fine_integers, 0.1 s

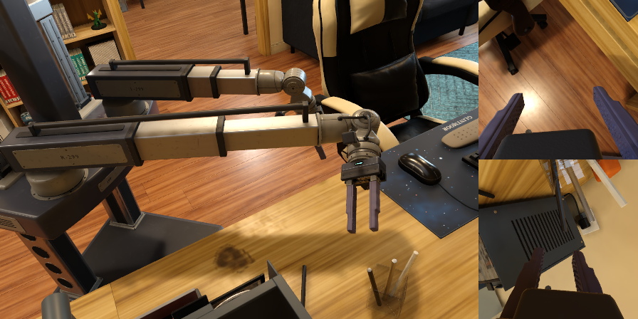R 819 -195 163, 7 -95 -29, 87 -8 48, 32. L 689 228 8, 34 3 -94, 17 -99 3, 80. Camera 793 -670 721, -31 71 -64, 95 30 -12
81891,-19456,16279,16289,10192,-6648,3231,68895,22756,830,-30805,-2686,-5397,8000

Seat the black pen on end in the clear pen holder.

80962,-19510,15545,17415,8501,-5775,3231,68890,22758,815,-30802,-2685,-5416,8000
